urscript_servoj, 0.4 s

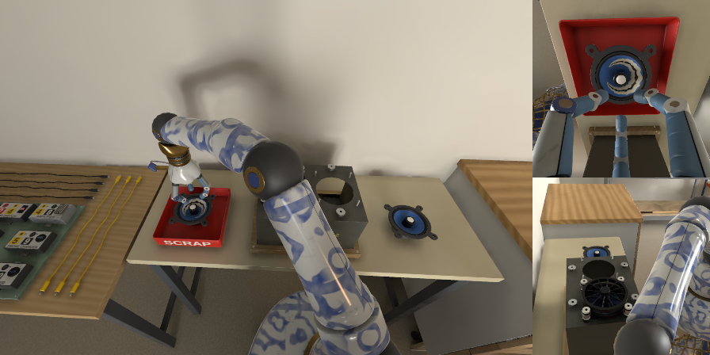R joints -33 47 24 63 -18 73 86, 471 416 141, 0 1 -100, 86 -51 0, 42, tips 0 -30 147, 25 15 146, -25 15 147. Torso joints 486. Base. Camera 20 156 710, 69 4 -73, 5 -100 0
servoj([-0.5696, 0.8177, 0.4221, 1.1037, -0.3157, 1.2721, 1.5006])
rq_move(179)
set_thumb([0.000, -0.030, 0.147])
set_index([0.025, 0.015, 0.146])
set_middle([-0.025, 0.015, 0.147])
set_torso([0.486])
set_base([0.000, 0.000, 0.0000])

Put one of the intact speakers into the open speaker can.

servoj([-0.3399, 0.5029, 0.4441, 1.3282, -0.2099, 1.3536, 1.3207])
set_thumb([0.000, -0.029, 0.146])
set_base([0.000, 0.000, 0.0004])
